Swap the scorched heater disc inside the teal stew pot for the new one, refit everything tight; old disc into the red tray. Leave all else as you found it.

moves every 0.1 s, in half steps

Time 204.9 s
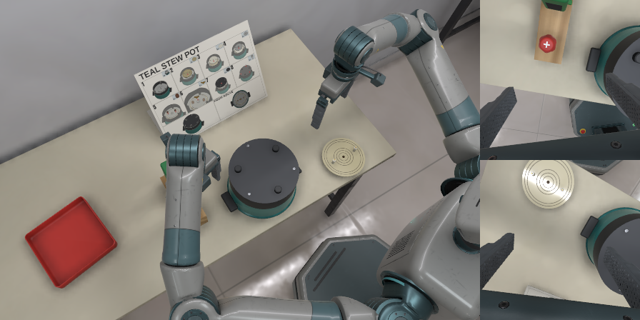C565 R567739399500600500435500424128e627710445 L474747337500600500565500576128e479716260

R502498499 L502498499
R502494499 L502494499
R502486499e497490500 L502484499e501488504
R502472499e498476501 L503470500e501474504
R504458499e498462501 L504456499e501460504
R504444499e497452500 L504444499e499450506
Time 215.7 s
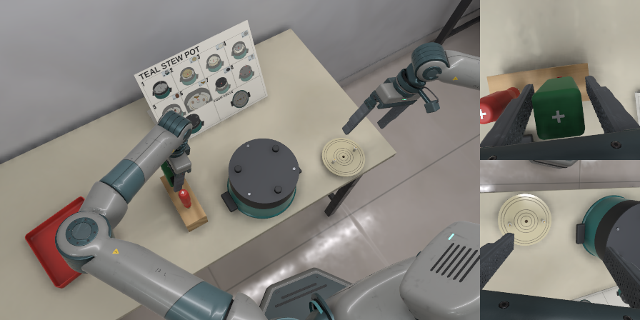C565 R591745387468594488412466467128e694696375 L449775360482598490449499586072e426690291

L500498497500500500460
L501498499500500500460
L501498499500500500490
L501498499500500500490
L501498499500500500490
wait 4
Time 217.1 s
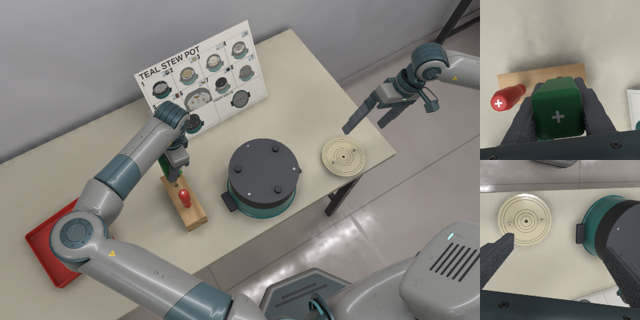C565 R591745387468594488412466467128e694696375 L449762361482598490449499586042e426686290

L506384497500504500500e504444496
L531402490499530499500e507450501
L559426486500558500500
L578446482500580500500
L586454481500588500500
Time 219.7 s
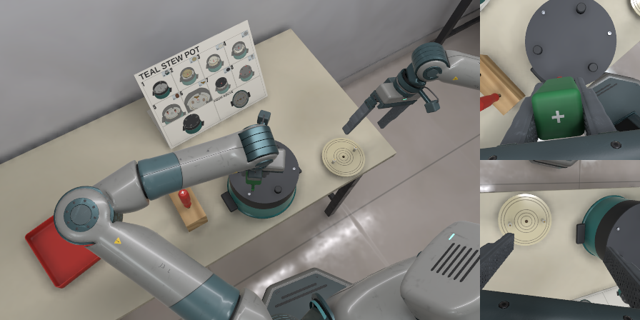C565 R591745387468594488412466467128e694696375 L510735349501598521600500493042e433672298

L485526502
R500498497 L496524499
L500522497
L501522499
L500524497
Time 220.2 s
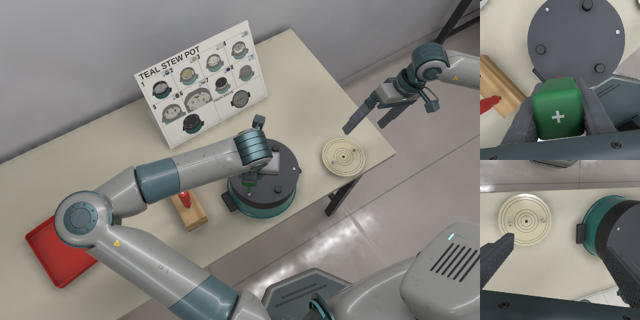C565 R591745387468594488412466467128e694696375 L508741349501598521600500493042e432676298

L500520497
hold
hold
hold
hold
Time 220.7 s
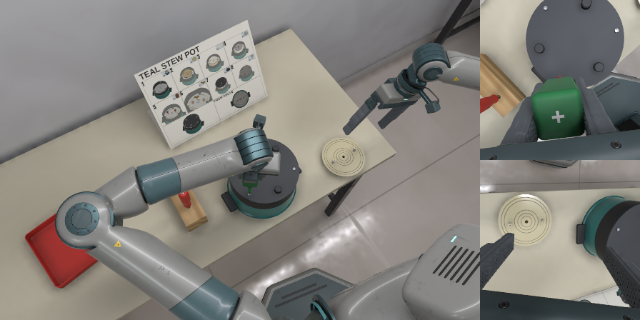C565 R592745387468594488412466467128e694696375 L509741349502598520600500493042e432676298

hold
hold
hold
L500522497
hold
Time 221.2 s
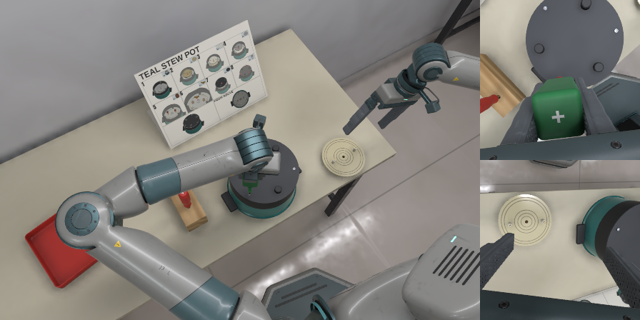C565 R592745387468594488412466467128e694696375 L509741349502598520600500493042e432676298

hold
hold
hold
hold
hold
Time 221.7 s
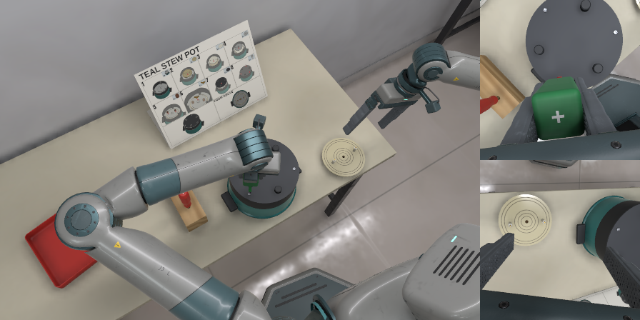C565 R592745387468594488412466467128e694696375 L509740349502598522600500493042e431676298

hold
hold
hold
hold
hold
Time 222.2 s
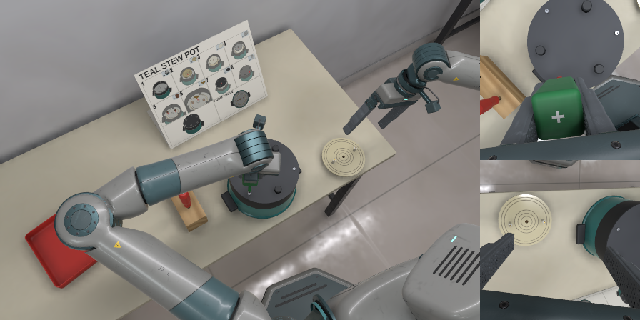C565 R592744387468594488412466467128e694696375 L509740349500598522600501493042e432676298

hold
hold
hold
hold
hold
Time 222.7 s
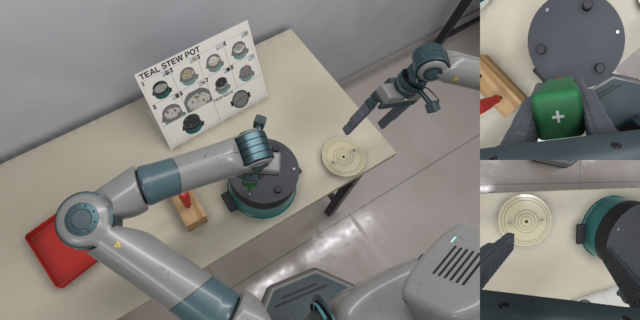C565 R592744387468594488412466467128e694696375 L509740349500598521600501493042e432675298

hold
hold
hold
hold
hold
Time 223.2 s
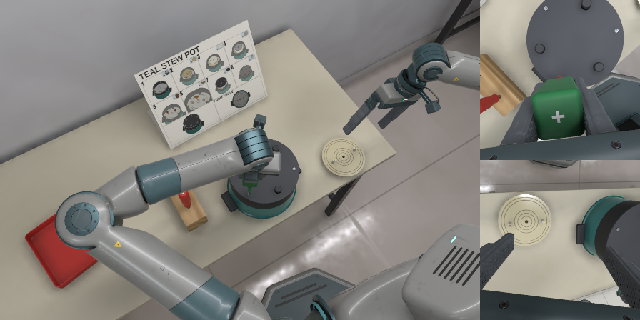C565 R592744387468594488412466467128e694696375 L509740349501598520600500493042e432676298

hold
hold
hold
hold
hold
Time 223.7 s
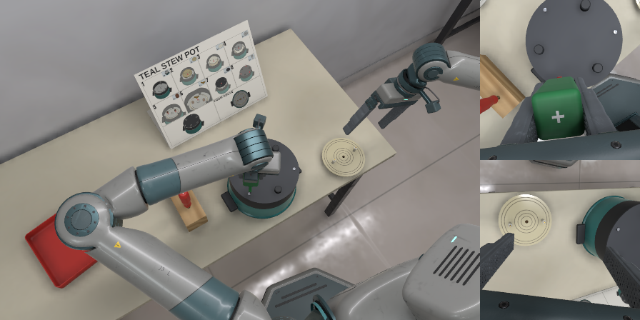C565 R592744387468594488412466467128e694696375 L509740349502598521600500493042e431676298

hold
hold
hold
hold
L494514497
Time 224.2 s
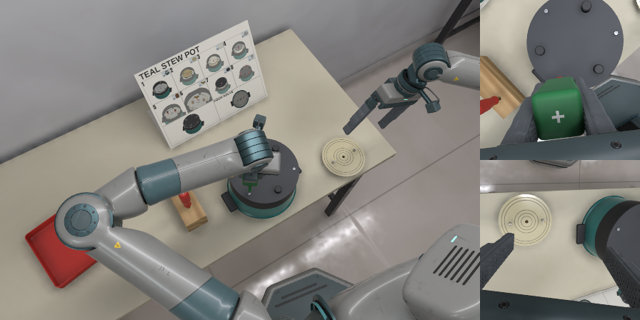C565 R592744387468594488412466467128e694696375 L509740349501598522600500493042e432676298

L498500496
L500494500
L497488500
L500480497e500482497
L500472494
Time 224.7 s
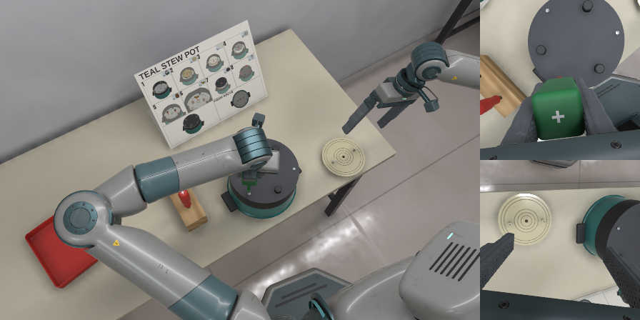C565 R591745387468594488412466467128e694696375 L508739350501598521600500493042e432675298

L501470493
L507472495
L535480515
L567490537
L591496551
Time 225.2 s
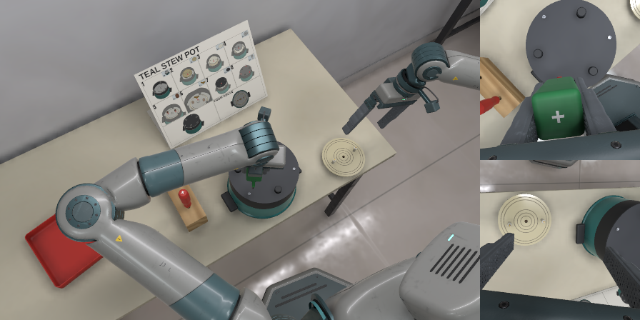C565 R591744387468594488412466467128e694696375 L513735352501598521600500493042e436671302

L603500556e582488597
L604498555e589488592
L603498554e586492584
L602498555e590496580
L596498552e589498571
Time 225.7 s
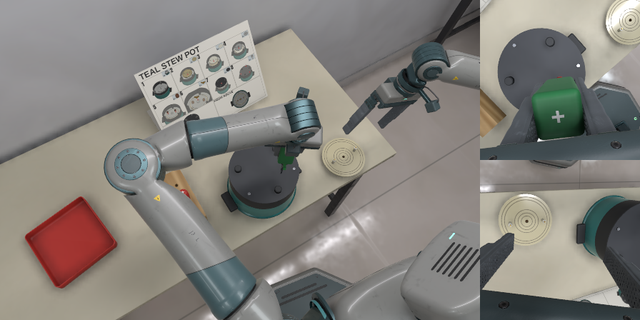C565 R592744387468594488412466467128e694696375 L535735364501598521600501493042e454668323

L567498537e564500548
L536498517e531502523
Le506504505
hold
hold
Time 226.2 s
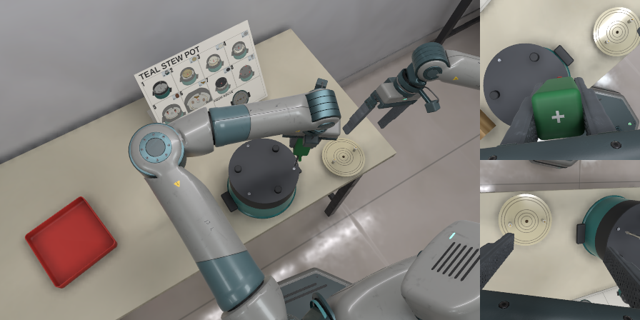C565 R591745387468594488412466467128e694696375 L544735370501598521600500493042e462668329

hold
L499510499500502500500
L499522499
L497528497
L496524496500500497500
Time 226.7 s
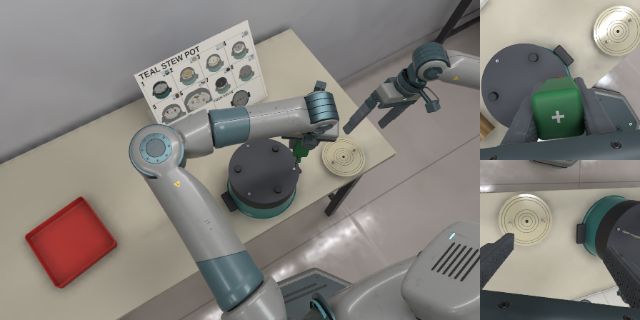C565 R592745387468594488412466467128e694696375 L544738370501598521600500492042e462670329

L497524494
L498524496
L500518497500500500500
hold
hold
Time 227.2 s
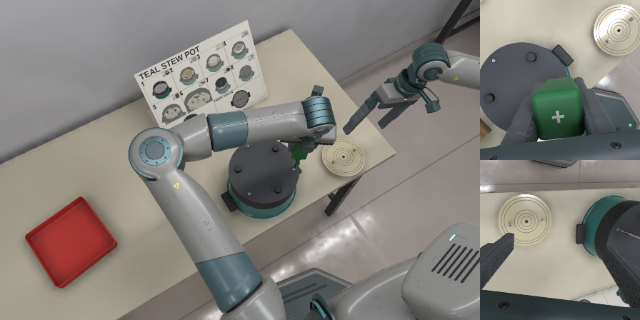C565 R592744387468594488412466467128e694696375 L544741370502598521600499492042e461673329

hold
hold
hold
hold
hold
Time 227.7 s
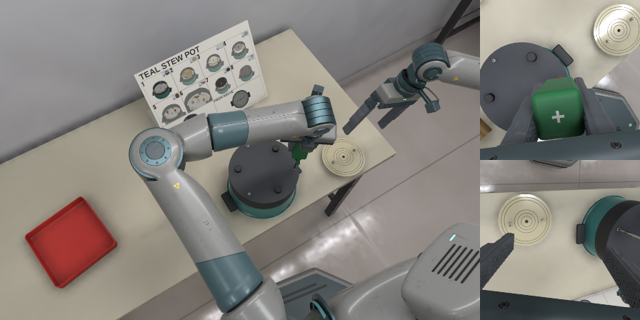C565 R592745387468594488412466467128e694696375 L544741370502598521600499492042e461673329

hold
hold
hold
hold
hold
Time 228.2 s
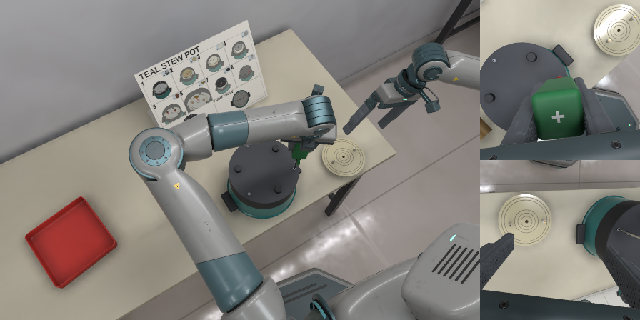C565 R592745387468594488412466467128e694696375 L544741370502598521600499492042e461673329

hold
hold
hold
hold
hold
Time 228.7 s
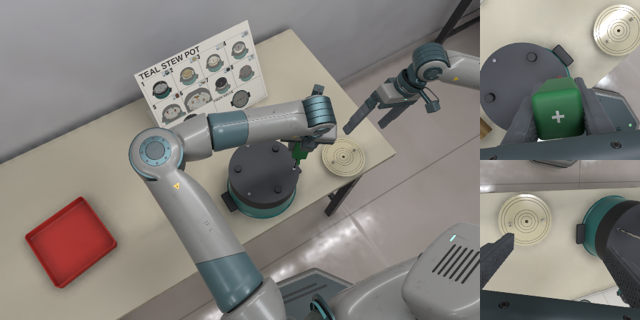C565 R592745387468594488412466467128e694696375 L544741370502598521600499492042e461672329

hold
hold
hold
hold
hold
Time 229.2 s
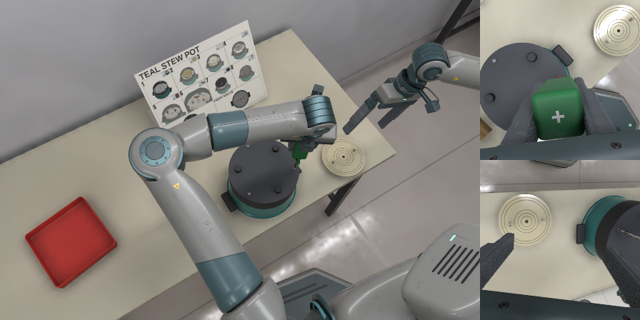C565 R592745387468594488412466467128e694696375 L544741370502598521600499492042e461672329

hold
hold
hold
hold
hold
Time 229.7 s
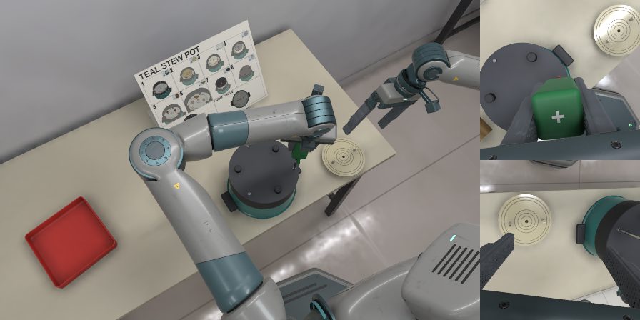C565 R592744387468594488412466467128e694696375 L544741370502598521600499492042e461672329

hold
hold
L498508496
L498500496
L497494497
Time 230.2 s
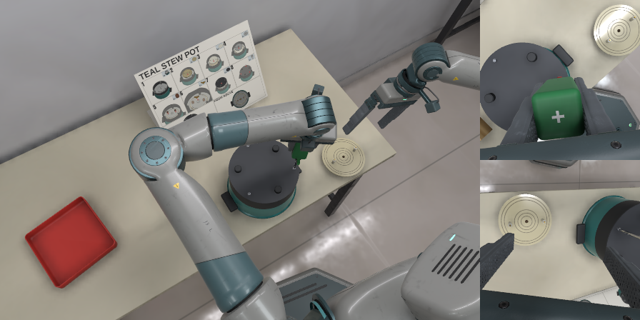C565 R592745387468594488412466467128e694696375 L544741370502598521600499492042e461672329

L497488497
L498480496
L500472494
L500468494
L493468499
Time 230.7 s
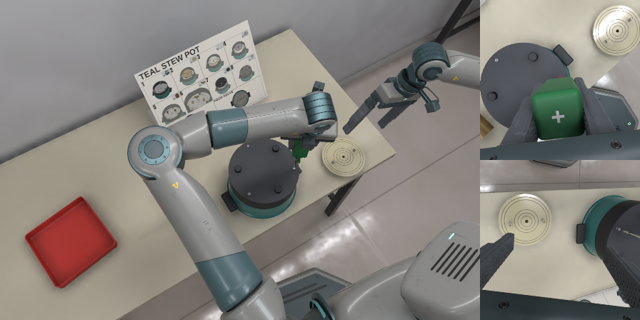C565 R591744387468594488412466467128e694696375 L543737370502598521600499493042e462670329

L463478517
L431488537e461504472
L406496549e447512463
L399498554
L396498554
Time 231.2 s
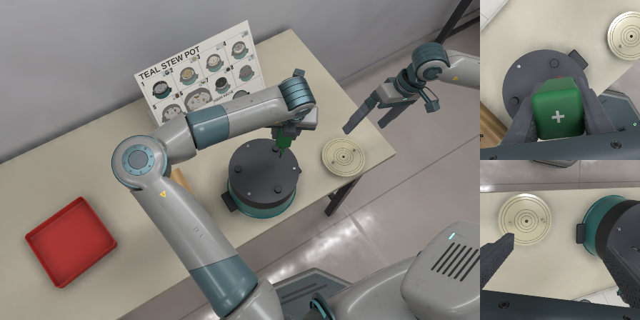C565 R591745387468594488412466467128e694696375 L530735377503598520600499492042e454671323

L398498555
L396498557
L402498554
L429498536
hold
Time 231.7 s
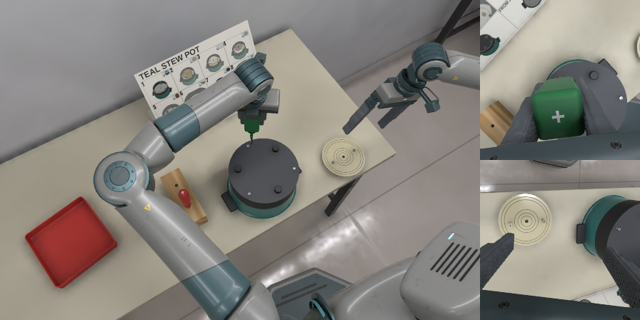C565 R591745387468594488412466467128e694696375 L509735389503598520600499492042e446675316

hold
hold
L500496497
hold
L499504499
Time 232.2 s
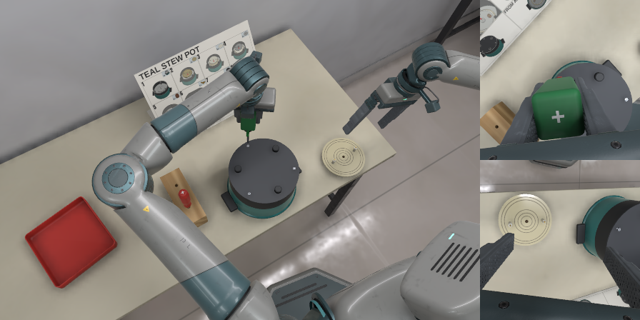C565 R592745387468594488412466467128e694696375 L508735390502598521600499492042e446675316

L501518499501500501500
L503526497
L503524497
L501522499
L500524497
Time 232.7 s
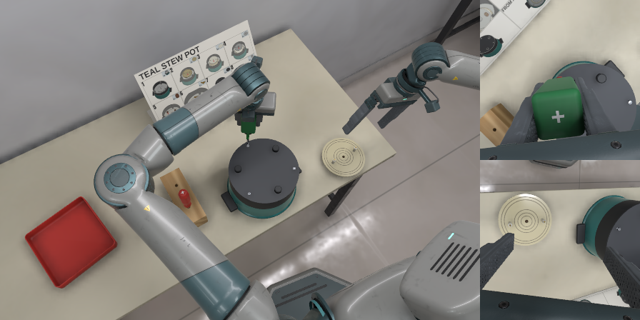C565 R591745387468594488412466467128e694696375 L508740390501598521600500493042e446677317

L500522497
hold
hold
hold
hold
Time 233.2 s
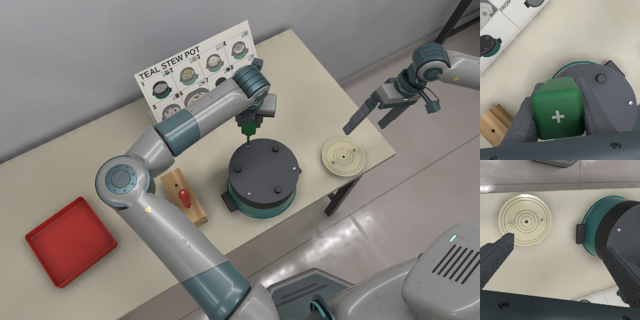C565 R592744387468594488412466467128e694696375 L508741390501598521600500492042e446678317

hold
hold
hold
hold
hold
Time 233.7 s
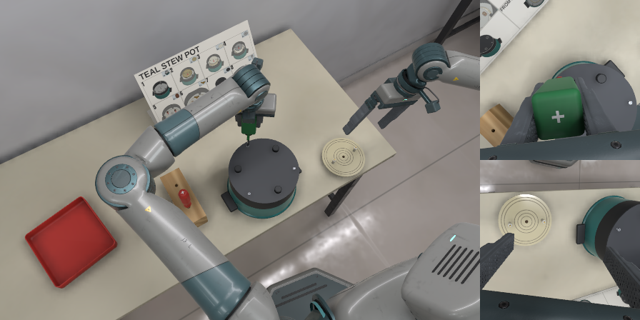C565 R592745387468594488412466467128e694696375 L509741390501598521600500492042e446678317

hold
hold
hold
hold
hold
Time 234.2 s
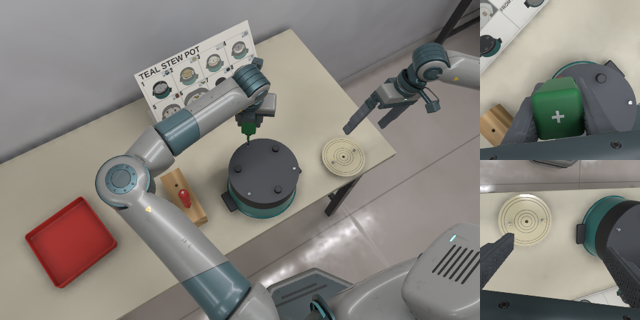C565 R592745387468594488412466467128e694696375 L508741390501598521600500492042e446678317

hold
hold
hold
hold
hold
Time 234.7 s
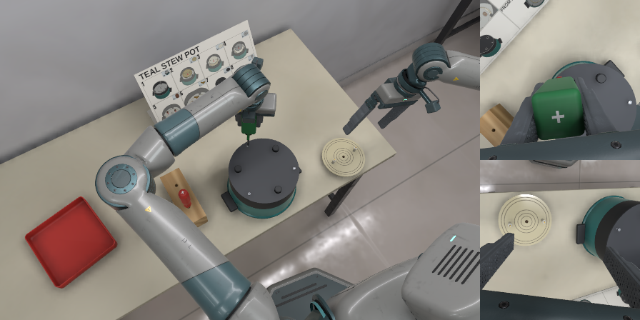C565 R592744387468594488412466467128e694696375 L509741390501598521600500492042e446678317

hold
hold
hold
hold
hold
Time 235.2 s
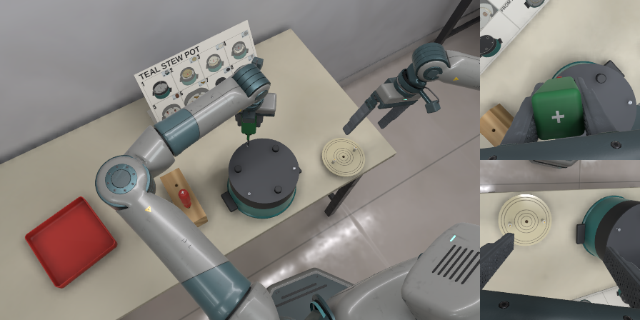C565 R592744387468594488412466467128e694696375 L508741390501598521600500492042e446678317

R499546507505492488500 L497510497
R499596513510486477500 L497500497
R499632518516482468500 L499494499
R498640520518482465500e428540537 L499490499
R499638518520482464500 L498482496
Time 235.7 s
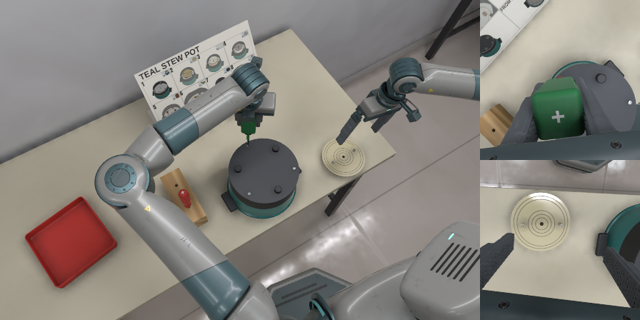C565 R591764390484598492412482457128e686702379 L508741390502598520600500492042e446678317

R501630517517482467500 L500472494
R502592510513486477500 L501466493
L498466493500494500500
R501512501504498496500 L471464484500468500500e494474486
R501500499 L441462470500438500500e480470471
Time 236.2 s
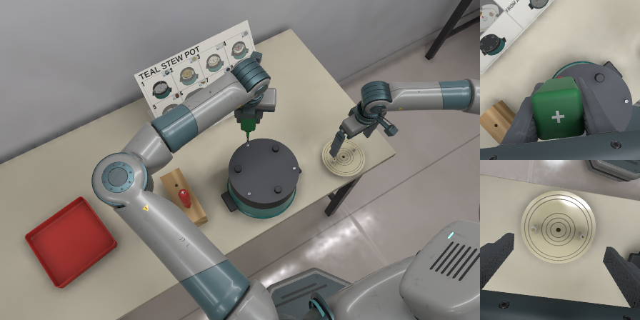C565 R592782393500600500414500448128e676708383 L507735389500598521600500498042e446674316

L415470460500416500500e471472460
L406480455500408500500e470478459
L403494455499406499500
L406502455500406500500
L409512454500406500500
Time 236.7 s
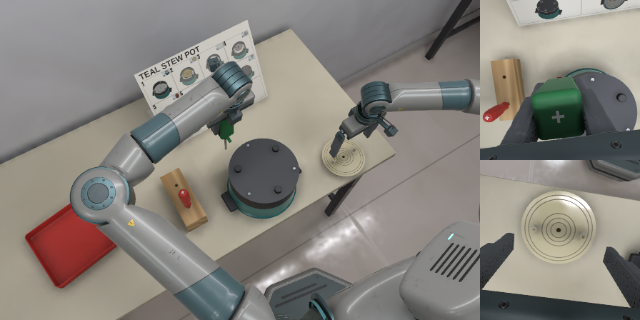C565 R592781393500600500414500449128e676708383 L490731381489598518584500554042e439669306

L409518452500406500500
L409520452500406500500
L409520452500406500500
L409522452499406501500e476510467
L412522452500406500500e477508466
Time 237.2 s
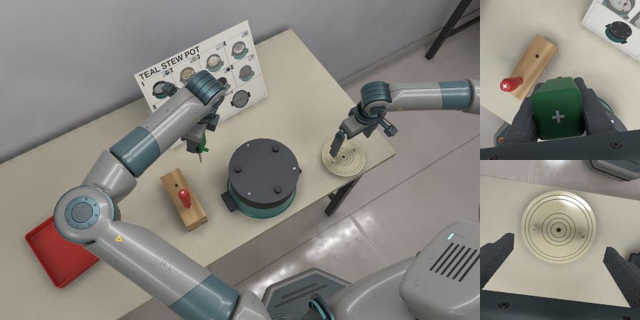C565 R592781393500600500414500449128e676708383 L468736371480598505522500597042e432672298

L413520453500404500500
L416522453500406500500
L426530457500416500500
L437540462499430501500
L459554476499454501500
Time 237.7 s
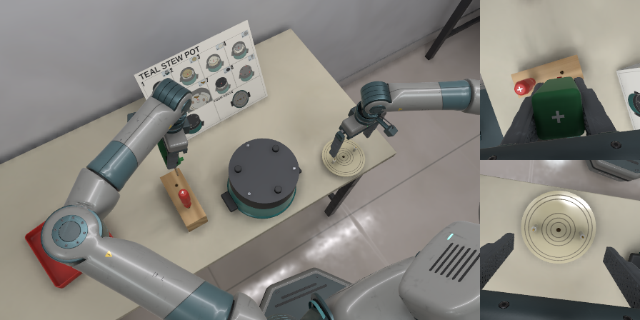C565 R591781393500600500414500449128e676708383 L451743361482598491458500591042e427676290

L480562487
L494548495501492501500
hold
hold
hold
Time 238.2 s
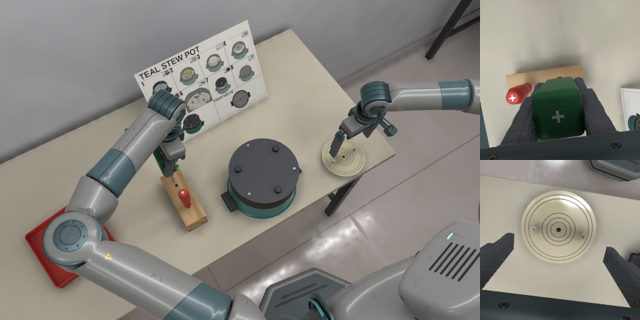C565 R591781393500600500414500449128e676708383 L448752360482598490449500586042e426680289

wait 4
R501500499
hold
hold
R504536498500500500490 L506512500
R506574500 L509526502
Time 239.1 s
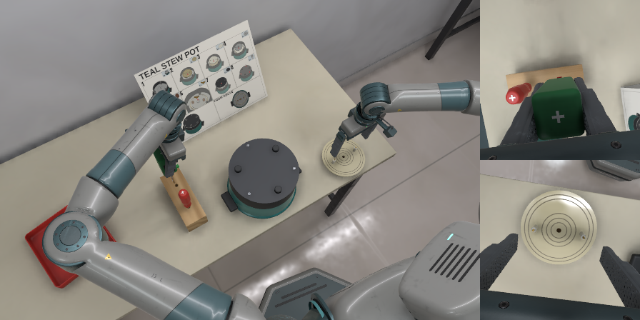C565 R592785393500600500414500449118e676709383 L448753360482598490449500586042e426680289

R507596498 L509536502499502499500
R506592500 L506536503e505514513
R503578500 L503542500e502516507
R501560499 L501548499
R500536497 L501558496
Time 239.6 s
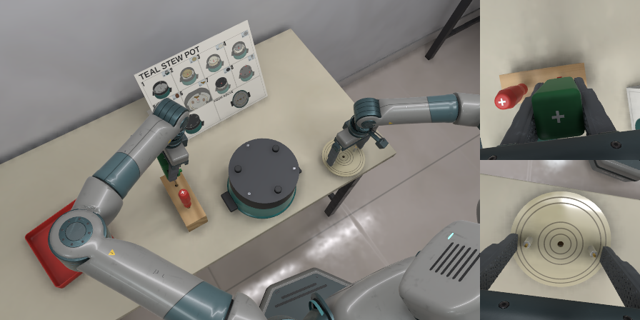C565 R592802393500600500414500449118e675718382 L449763361482598489450500586042e426684291

R500516497501502501460 L503566497
R500504497501502501460 L503558497
R503500497500500500460 L503542497
R503500497500500500490 L503522497
R501500499500500500490
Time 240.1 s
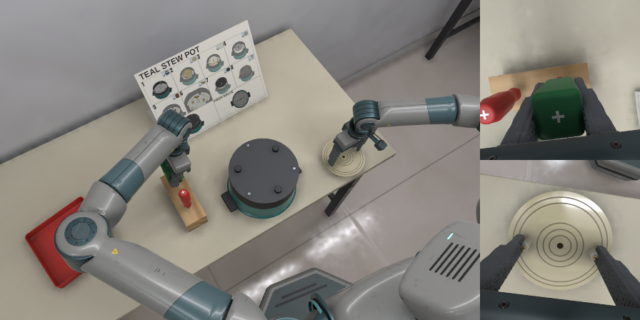C565 R592804393500600500414500449101e675719381 L449774360482598490450500586042e426690291

R501500499500500500490
hold
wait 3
L501486499500500500530
R501498499 L501470499
R501490499 L501442499
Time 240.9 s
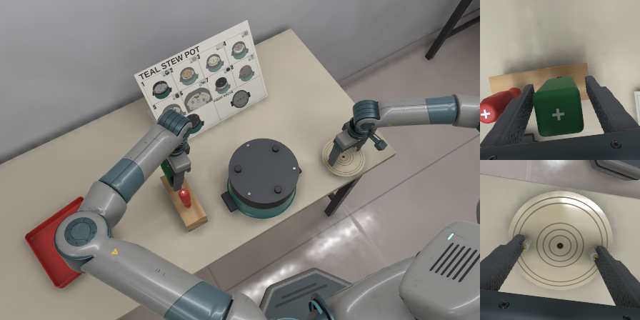C565 R592804393500600500414500449101e675719381 L449773360482598490450500586072e426689291

R501478499 L501420499
R501458499 L501404499
R508442500 L503398497e504450498
R548444504 L503396497e507446501
R595456509 L506400497499504499472
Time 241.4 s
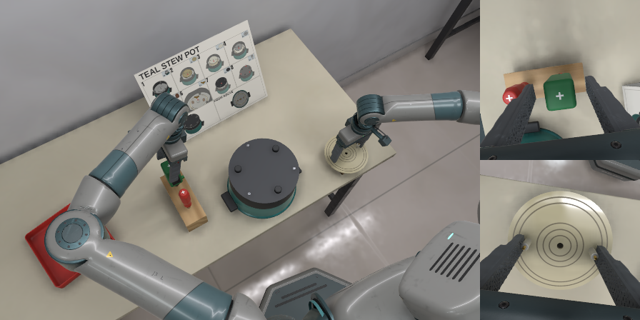C565 R593797393500600500414500449101e678715381 L449755361482598490450500586072e426680290

R629466513e611460447 L524426503499532499500
R642470514e615458437 L547456508500564500500
R645470513500502500500 L564484510500586500500
R644472512 L570494512500594500500
R642470514 L571500511500598497500
